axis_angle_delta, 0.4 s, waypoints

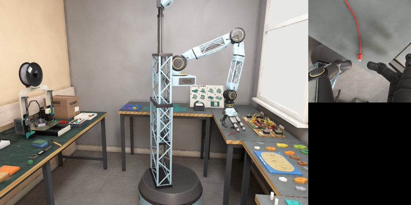R 420 -263 55, 2 -6 -100, 28 -96 6, 39, tips 0 -32 158, 30 125 157, 0 30 160, -30 125 157. Base. Camera -506 -1774 635, 19 96 -21, 98 -19 0

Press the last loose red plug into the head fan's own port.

position: 0.0 -0.4 -3.7; rotation: 0.81 0.30 0.50 3.2; gripper: 2.9; thumb: 0.0 0.4 0.0; index: 0.0 -0.1 0.1; middle: 0.0 -0.5 0.0; ring: 0.0 0.0 -0.1
base: 0.0 0.0 0.0
